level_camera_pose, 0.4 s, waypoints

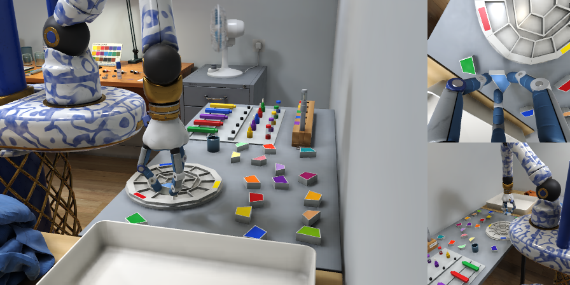R -98 393 807, 0 100 0, 100 0 3, 29, tips 0 -22 146, 22 12 147, -19 10 146. Base. Camera 1253, 0 35 94, 100 1 0
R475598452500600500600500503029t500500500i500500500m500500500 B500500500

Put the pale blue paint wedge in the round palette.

R474598468500600499572499431015t500502499i492495497m505501498
